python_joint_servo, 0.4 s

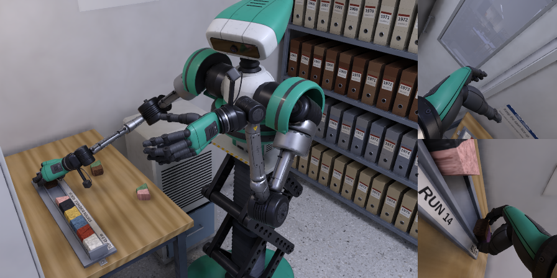R joints 29 44 -32 72 -10 -54 23, 578 -527 39, 3 -74 -67, 99 -4 9, 55, tips 15 10 125, 24 80 125, 6 80 126, -10 41 57, -22 42 52. L joints 40 12 5 136 26 -90 93, 492 173 520, 61 -78 -12, -78 -62 8, 96, tips 15 12 123, 21 -106 124, 4 -106 125, -13 -107 122, -28 -104 102. Torso joints 324. Base. Camera 878 802 924, -56 -66 -51, -76 65 -1
right.servo_j([0.511, 0.771, -0.557, 1.258, -0.173, -0.937, 0.393])
right.gripper.move(0.055)
right.move_thumb(0.015, 0.010, 0.125)
right.move_index(0.024, 0.080, 0.125)
right.move_middle(0.006, 0.080, 0.126)
right.move_ring(-0.010, 0.041, 0.057)
right.move_little(-0.022, 0.042, 0.052)
left.servo_j([0.694, 0.208, 0.084, 2.374, 0.456, -1.573, 1.624])
left.gripper.move(0.096)
left.move_thumb(0.015, 0.012, 0.123)
left.move_index(0.021, -0.106, 0.124)
left.move_middle(0.004, -0.106, 0.125)
left.move_ring(-0.013, -0.107, 0.122)
left.move_little(-0.028, -0.104, 0.102)
torso.move(0.324)
base.move(0.000, 0.000, 0.000)

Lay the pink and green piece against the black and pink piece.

right.servo_j([0.465, 0.842, -0.512, 1.491, -0.110, -1.119, 0.356])
right.gripper.move(0.069)
right.move_thumb(0.016, 0.005, 0.124)
right.move_index(0.024, 0.088, 0.125)
right.move_middle(0.006, 0.089, 0.126)
right.move_ring(-0.010, 0.041, 0.063)
right.move_little(-0.022, 0.040, 0.058)
left.servo_j([0.694, 0.208, 0.085, 2.375, 0.456, -1.573, 1.624])
base.move(0.000, 0.000, -0.001)
